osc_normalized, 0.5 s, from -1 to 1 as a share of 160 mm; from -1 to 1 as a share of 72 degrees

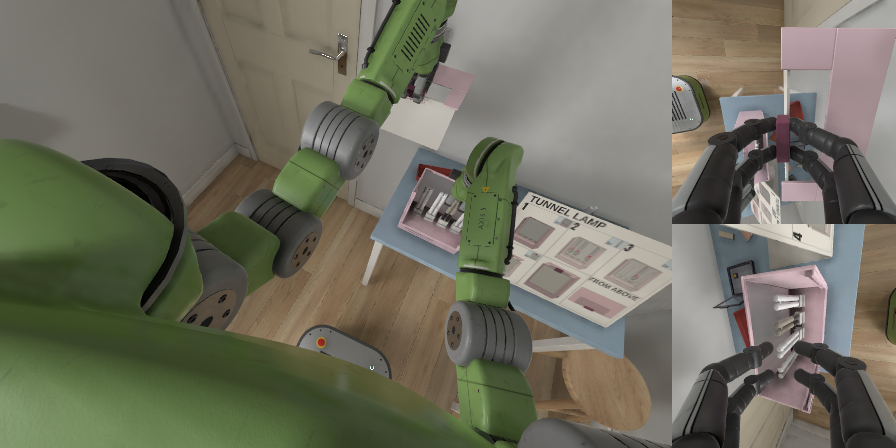R 616 -115 278, 40 -4 -92, -91 12 -40, 22, tips 18 -19 146, 18 19 146, -18 19 147, -18 -19 147. L 718 93 468, 26 -3 -97, 96 -12 26, 8, tips 18 11 146, 18 -14 146, -18 -13 146, -18 12 146. Base. Head 24 62. Camera 96 27 888, 42 19 -88, 41 -91 0

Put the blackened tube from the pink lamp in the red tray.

[0.054, 0.023, -0.011, -0.001, -0.008, -0.002, 0.66, 0.000, 0.000, 0.000, 0.000, 0.000, 0.000, 0.000, 0.000, 0.000, 0.000, 0.000, 0.000, 0.029, 0.053, 0.005, -0.003, -0.005, -0.002, 1.00, 0.000, 0.000, 0.000, 0.000, 0.000, 0.000, 0.000, 0.000, 0.000, 0.000, 0.000, 0.000, 0.000, 0.000, 0.000, 0.000, 0.000]
